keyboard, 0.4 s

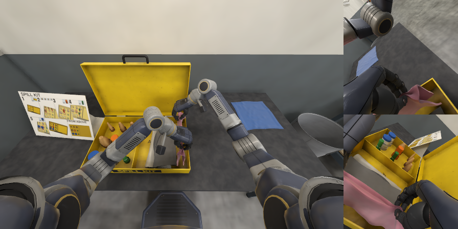R 49 527 414, 1 100 0, -100 1 0, 1, tips 17 44 122, 23 61 125, 6 60 124, -10 43 56, -22 42 51. L 51 525 234, 0 100 0, -100 0 0, 1, tips 16 -42 123, 23 -59 125, 5 -56 124, -10 -43 56, -22 -41 51. Base. Head 0 50. Camera 700, 0 77 64, 100 0 0

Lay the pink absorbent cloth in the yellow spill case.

R> a37 f19 l3 x1 L> a38 f20 l3 x1
